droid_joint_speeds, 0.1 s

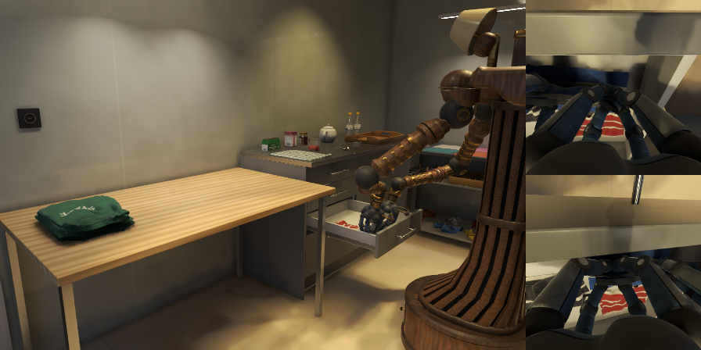R joints 60 41 -120 105 32 -66 17, 513 -45 522, 18 24 -95, 66 69 30, 4, tips 0 -12 175, 9 -3 173, -3 11 174, -13 2 174. L joints 44 54 -122 103 34 -72 35, 528 82 521, 19 0 -98, -70 71 -13, 0, tips 0 5 180, 11 -1 181, -3 -13 182, -14 -8 180. Torso joints 249. Base. Camera -430 1926 1319, 68 -70 -22, -72 -70 0

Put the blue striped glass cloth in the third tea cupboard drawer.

[0.00, 0.00, 0.00, 0.00, 0.00, 0.00, 0.00, 1.00, 0.000, 0.000, 0.000, 0.000, 0.000, 0.000, 0.000, 0.000, 0.000, 0.000, 0.000, 0.000, 0.00, 0.00, 0.00, 0.00, 0.00, 0.00, 0.00, 1.00, 0.000, 0.000, 0.000, 0.000, 0.000, 0.000, 0.000, 0.000, 0.000, 0.000, 0.000, 0.000, 0.000, 0.000, 0.000, 0.00]
